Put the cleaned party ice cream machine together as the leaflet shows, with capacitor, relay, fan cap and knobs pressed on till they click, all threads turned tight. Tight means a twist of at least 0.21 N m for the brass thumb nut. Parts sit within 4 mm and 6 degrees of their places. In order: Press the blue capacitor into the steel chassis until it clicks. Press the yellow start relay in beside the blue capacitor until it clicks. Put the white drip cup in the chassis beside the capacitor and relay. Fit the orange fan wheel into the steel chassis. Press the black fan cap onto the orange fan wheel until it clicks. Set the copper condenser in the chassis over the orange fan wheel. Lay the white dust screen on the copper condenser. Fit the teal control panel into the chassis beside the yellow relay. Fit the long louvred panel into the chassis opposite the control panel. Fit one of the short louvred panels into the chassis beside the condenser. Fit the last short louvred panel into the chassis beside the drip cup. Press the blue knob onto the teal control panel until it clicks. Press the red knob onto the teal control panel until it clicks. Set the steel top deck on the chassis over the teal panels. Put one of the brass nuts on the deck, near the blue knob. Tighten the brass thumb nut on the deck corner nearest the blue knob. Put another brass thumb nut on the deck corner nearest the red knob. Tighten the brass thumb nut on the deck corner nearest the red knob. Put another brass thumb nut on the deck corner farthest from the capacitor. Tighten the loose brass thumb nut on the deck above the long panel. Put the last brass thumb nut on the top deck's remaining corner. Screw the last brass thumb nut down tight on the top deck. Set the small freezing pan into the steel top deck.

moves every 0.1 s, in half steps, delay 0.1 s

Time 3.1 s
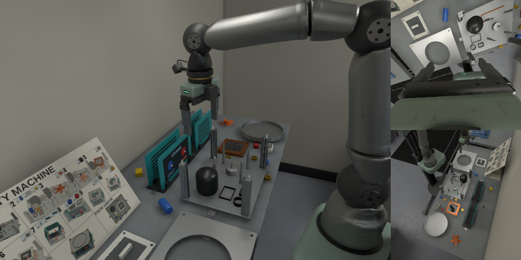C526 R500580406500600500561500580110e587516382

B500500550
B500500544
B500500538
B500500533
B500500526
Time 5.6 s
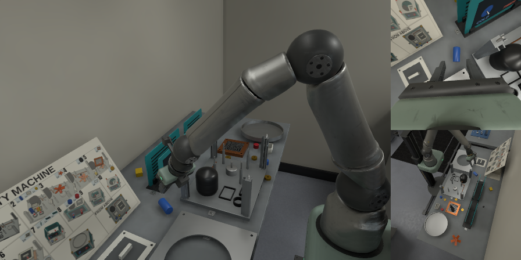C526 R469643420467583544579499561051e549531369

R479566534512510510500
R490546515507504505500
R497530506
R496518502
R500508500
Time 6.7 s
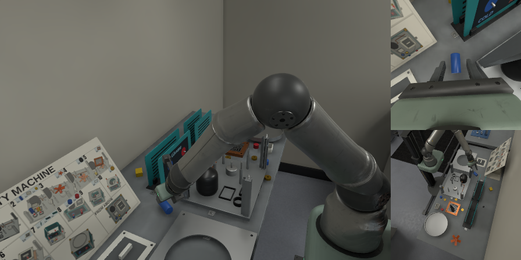C526 R466656424465579551582500557051e536543357

R496528497
R496538497
R499542498
R499538498
R500528500
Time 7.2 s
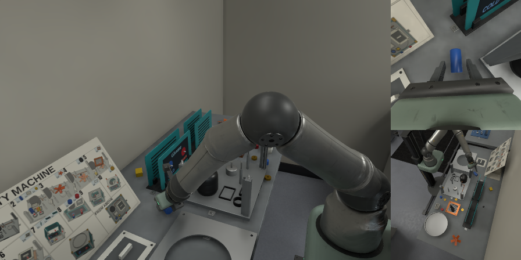C526 R466665424465579551583500556051e530552353

R500518500
hold
R500502500
hold
hold
R500500500500500500460
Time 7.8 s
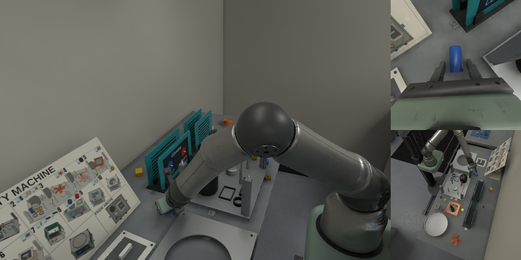C526 R466668424465579551583500556051e529554351

R500500500500500500460
R500500500500500500460
R500500500500500500490
R500490500500500500490
R500476500500500500490
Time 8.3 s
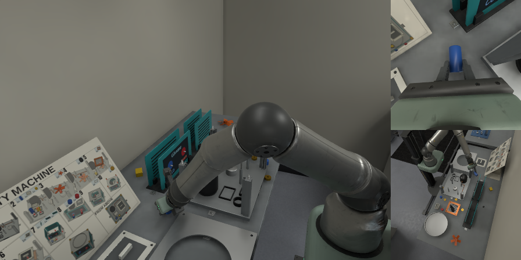C526 R466667424465579551583500556031e529553352

R500448500499500498500
R502416499496498497500
R505414497489490492500
R514438497481482485500e570424619
R519452497476478481500e566446617
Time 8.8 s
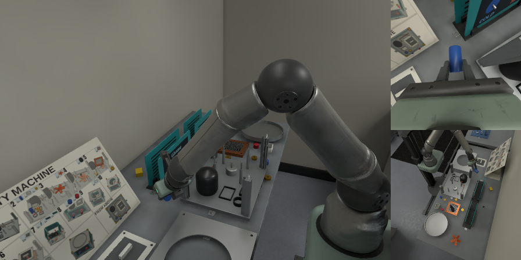C526 R467649423467585542578499562031e544535371

R525458491475474479500e562460605
R544470493472468472500e555474591
R562486494466462466500e545486580
R572496491467462463500e532496569
R576498494471462461500e517502554
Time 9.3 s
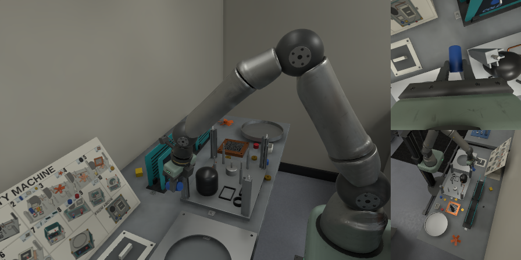C526 R481642422486598511555499583031e557528395

R581502496474462455500
R584504496477460451500
R581502500482462453500
R581500503485464454500
R586498504489462449500
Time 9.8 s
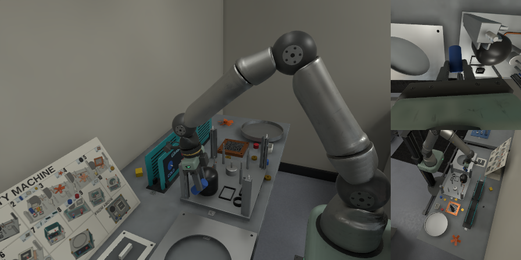C526 R503642422528596494522500598031e556531403

R593496505492458446500
R599496507497458443500
R599498511501458443500
R586508513503462451500
R566518510505468459500
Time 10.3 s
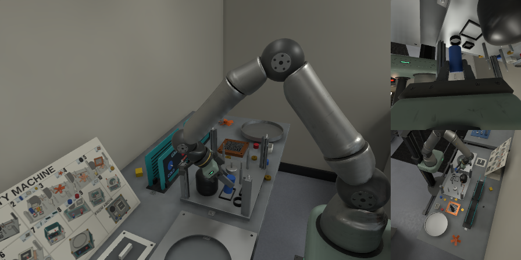C526 R529641425570571512483500599031e549535402

R541534505505480475500
R514546501503492489500
R503538501
R500524500
R502512499
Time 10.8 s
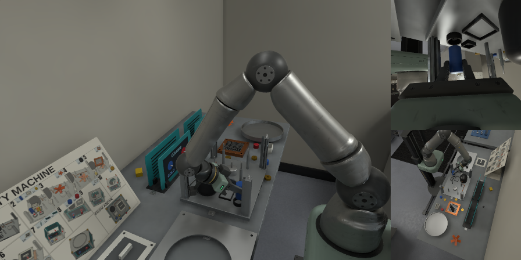C526 R534650426576561521474500597031e542540403

hold
hold
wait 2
R497496499
R496492500
R494490501
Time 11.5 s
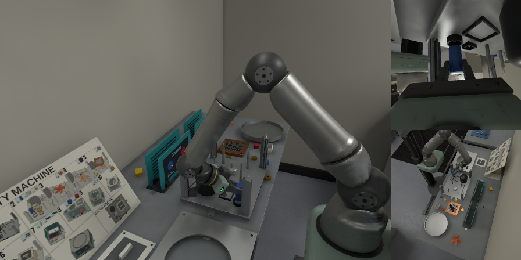C526 R534651425576562521474500597031e541541403

R496492500499500498500
R497498499
R500506500
hold
hold
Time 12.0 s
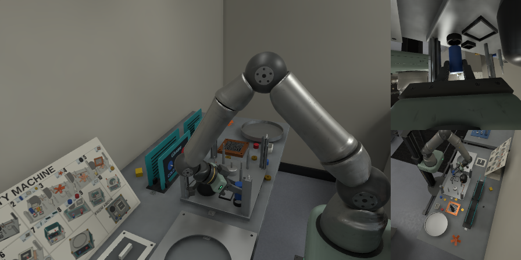C526 R533650426577561520474500597031e541541403

hold
hold
hold
R500506500502500499500
R498512501
R498514501
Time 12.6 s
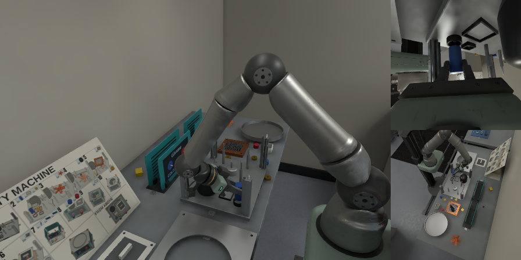C526 R533651426577561521474500597031e540542403

R500512500
R500508500
hold
hold
hold
R500506500
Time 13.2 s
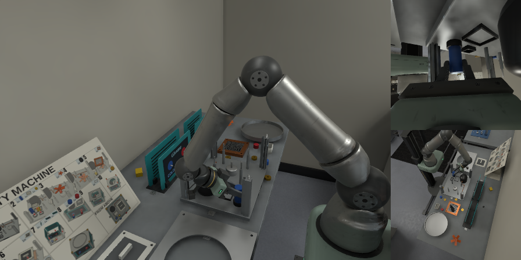C526 R533653426577561521474500597031e539543404

R500512500
R500514500
R500514500
R500514500
R500514500
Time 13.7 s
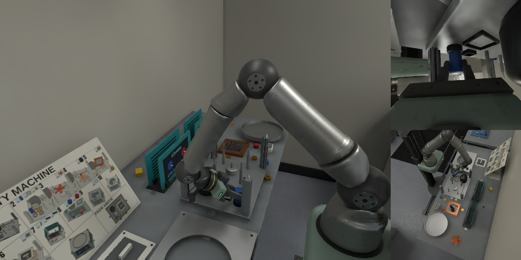C526 R533656426577560521474500597031e537545404

R500514500
hold
hold
R500508500
R500504500
R498498501
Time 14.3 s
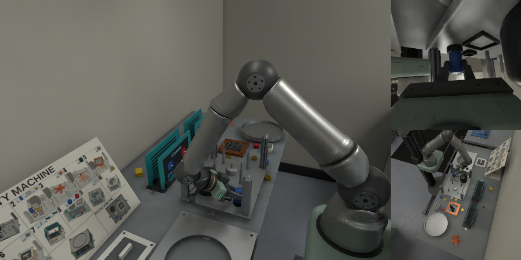C526 R533656426577560521474500597031e537546404

R498494501
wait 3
R497496499501500502510
hold
R499494498
R500486500
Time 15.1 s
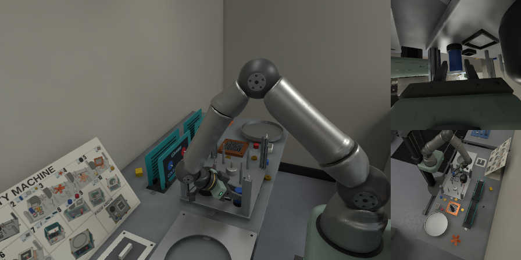C526 R533655426577561521474499597041e538544404

R502468499
R500458500
R500464500
R500476500
hold
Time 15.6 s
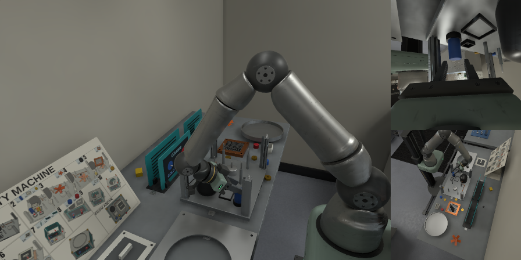C526 R533647426576561521474499597041e543539402

R500498500
hold
hold
R500488500500500500508
R498474501
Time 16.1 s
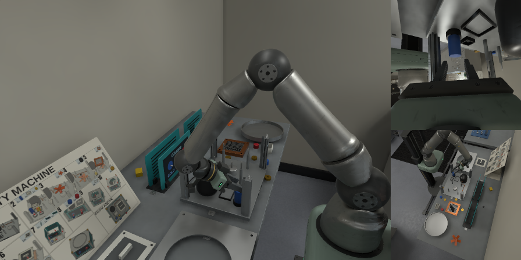C526 R533645426576561521474499597046e543539402

R496462505
R490456507498502501500
R475442513497510508500
R455434522496520518500
R427438534496532531500
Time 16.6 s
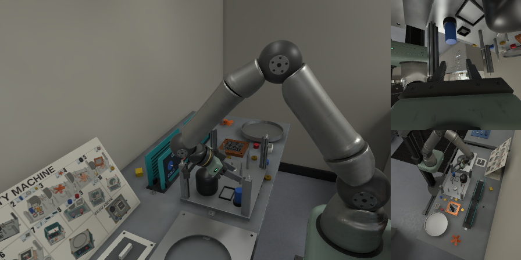C526 R528633428574565516479500598049e549535400

R404448546499542541500
R389462556501546545500
R384476559504548546500
R389490559507546544500
R397498557510540540500e487526536
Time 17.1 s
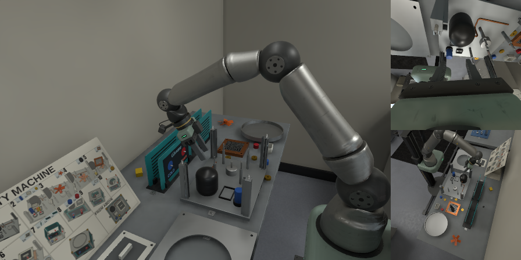C526 R497621443540591490525500597049e549537409

R398502556512538536500
R398504559517540536500
R389506563521542536500
R381508570527546538500
R379514575531548538500
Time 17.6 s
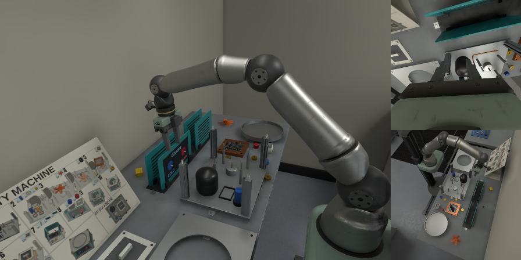C526 R471621458508600496557499582049e544545415

R380516577535548536500
R382528576537548532500
R388542575541550530500
R401560570543548525500
R415578561540542520500
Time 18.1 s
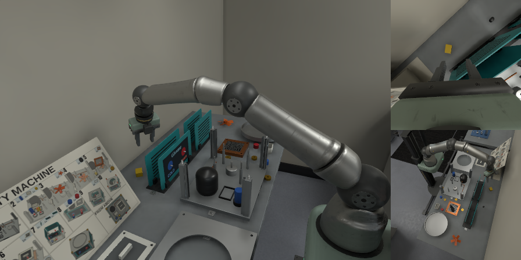C526 R437630480483592536590499543049e524568414

R437596540527528513500
R464602521514512506500
R485584510508504503500
R495562503
R499538498
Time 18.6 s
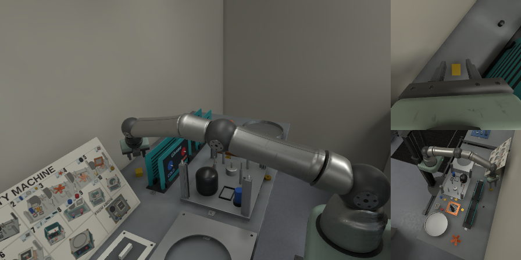C526 R428653486484585550595500531049e516590413

R500524500
hold
R500504500
hold
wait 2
R497506499500502500500
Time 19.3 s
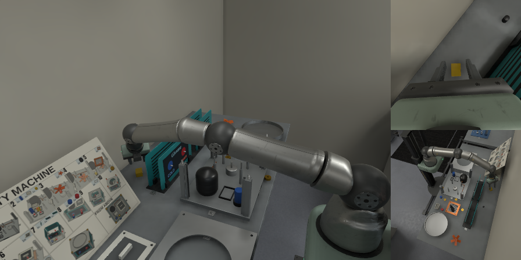C526 R428656486484585550595500531049e515591413

R497514499500504500500
R497530499500504500500
R497538499500504500500
R500542500
R501538502
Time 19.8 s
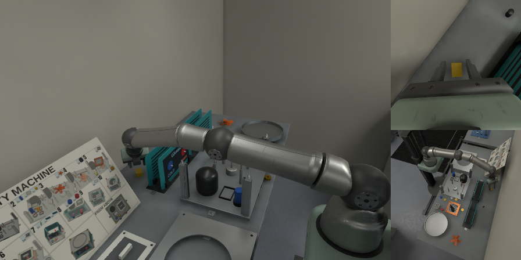C526 R427662485485585551596500528049e514597414

R500528500
R500518500
R500508500
hold
hold
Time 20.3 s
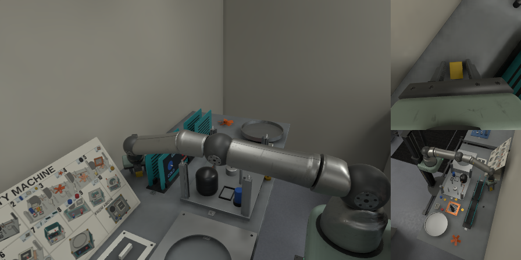C526 R427668486486585551596500528049e514601414

hold
R500498500501500502460
R500500500501500502460
R500500500500500500460
R500502500499500498490
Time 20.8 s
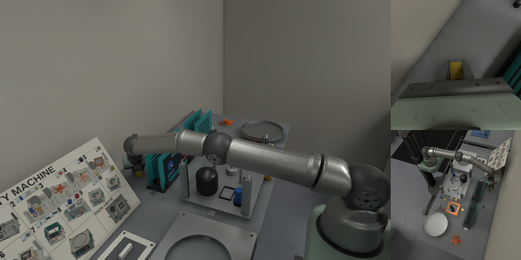C526 R427668486485585551596500528029e514600414

R500500500500500500490
R500500500500500500490
hold
hold
hold
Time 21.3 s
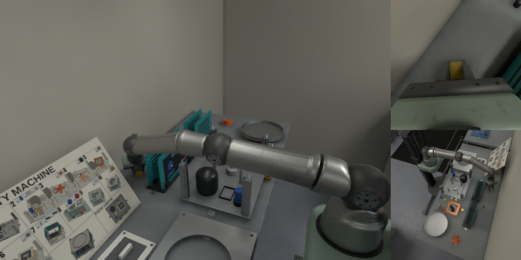C526 R427668486485585551596500528029e514601414

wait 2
R500484500
R500464500
R502442499
R502428499
R508408498500504500500
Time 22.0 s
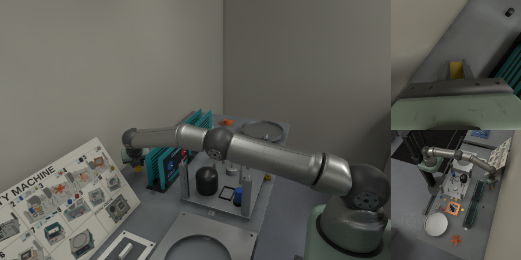C526 R427656485485585551596500528029e515593413

R520392499500510500500
R541382496500526500500
R564386493499540498500
R585408489499544498500
R599434486500544500500
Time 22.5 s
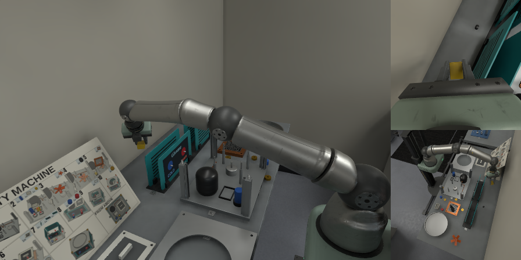C526 R438629485497585553600501506029e518578410

R587464488500532500500
R562486492499518498500
R538498496
R521500498499504498500
hold
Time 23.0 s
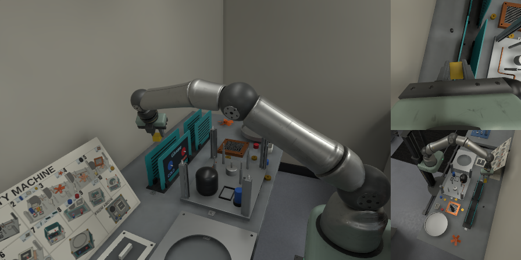C526 R456622483508585552599500485029e526558402

hold
R500500500
hold
B500501500
B500507500
B500518500
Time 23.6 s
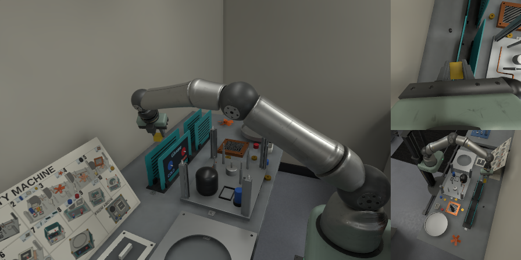C526 R456622482508585552599500484029e525558401

B500532500
B499543500
B499552499
B500558499
B499561500
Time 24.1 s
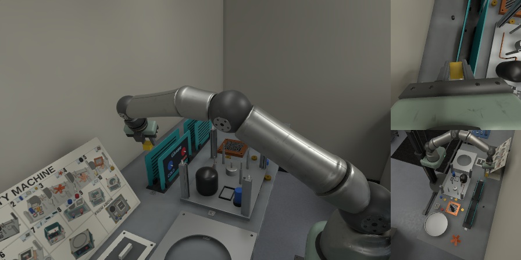C526 R446622460508585552599500484029e515558378

B499560500
B500556499
B499550499
B499541500
R503498501501500502500 B500530500
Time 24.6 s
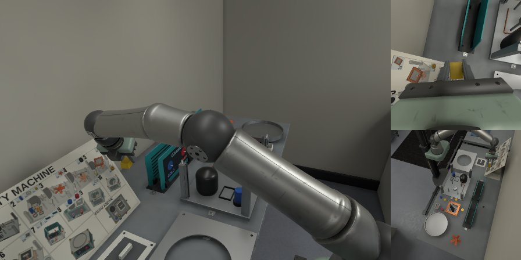C526 R434622432508585552599500484029e502558352

B500518500
R501500502500500500500
hold
R501502502
hold
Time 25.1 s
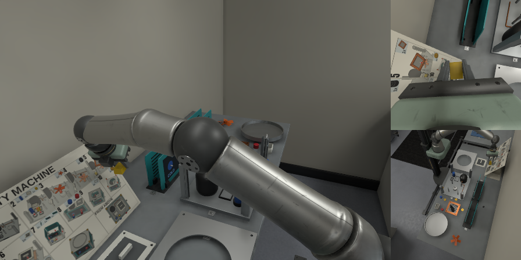C526 R432622429508585552599500484029e501558347

hold
hold
R508510498500502500500
R519524497500506500500
R534546496500512500500
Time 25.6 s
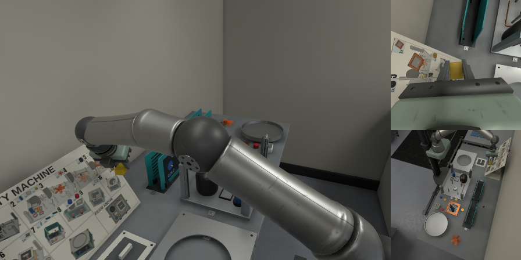C526 R434625428509585552598500482029e501557346

R548566493500518500500
R562582490500526500500
R570592488500532500500
R572596487500534500500
R570594488500534500500
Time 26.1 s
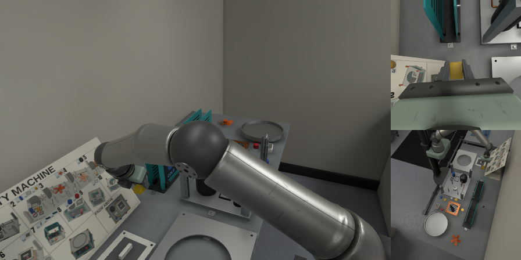C526 R451648426522585548591501458029e498559342

R558586490500526500500
R544576493499518498500
R524558494500510500500
R508540498
R502526499
